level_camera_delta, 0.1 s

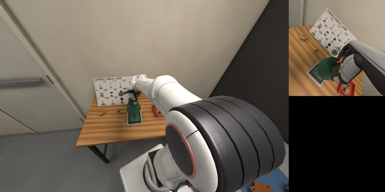R -89 555 535, 0 100 -1, -37 1 93, 18, tips 24 38 155, 25 94 157, 9 62 105, -14 57 94, -30 55 85. Camera 797, 0 68 73, 100 0 0

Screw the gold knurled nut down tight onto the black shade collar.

R500500501500485501499t500500500i500499500m500500500r500500500l500500500
